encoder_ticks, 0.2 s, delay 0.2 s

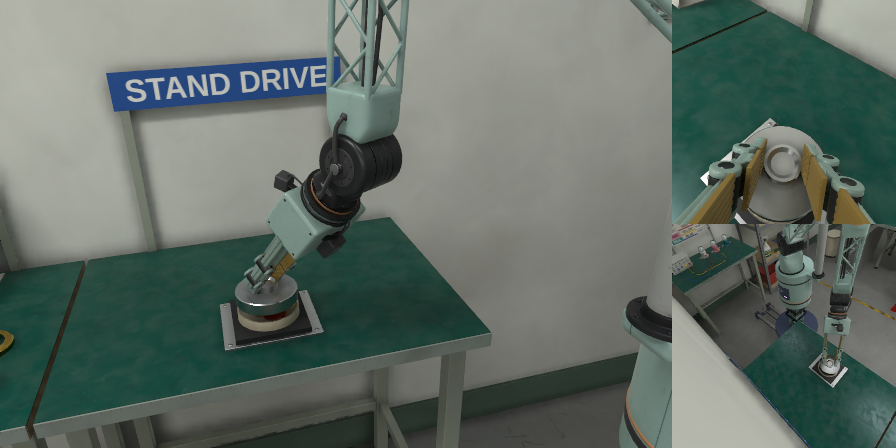R joints -69 43 133 -144 38 -3, 407 643 101, 53 38 -76, 58 -82 0, 43. Torso joints 153. Base. Camera -438 713 585, 88 -21 -42, -25 -97 -4
1262,2540,3564,413,2478,2012,43,153,0,0,2048

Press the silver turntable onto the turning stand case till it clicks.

1263,2546,3565,406,2485,2020,34,153,0,0,2048
